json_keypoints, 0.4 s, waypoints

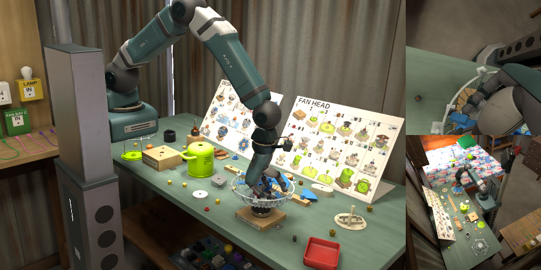R 248 -506 110, 52 -27 -81, -70 41 -58, 18, tips 17 12 125, 20 50 123, 5 40 64. Base. Camera -470 -1103 615, 58 74 -33, 79 -62 0
{"arm": {"points": [186.2, -474.6, 207.9, 261.7, -514.3, 121.3, 234.7, -498.6, 99.0], "thumb": [17.5, 11.6, 125.0], "index": [20.4, 49.6, 123.3], "middle": [5.5, 40.4, 64.1]}, "base": [0.0, 0.0, 0.000]}

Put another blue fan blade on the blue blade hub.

{"arm": {"points": [186.1, -474.5, 208.0, 258.8, -512.6, 119.2, 237.2, -500.1, 101.4], "thumb": [17.0, 19.7, 125.2], "index": [20.4, 49.1, 122.9], "middle": [5.5, 39.8, 64.0]}}
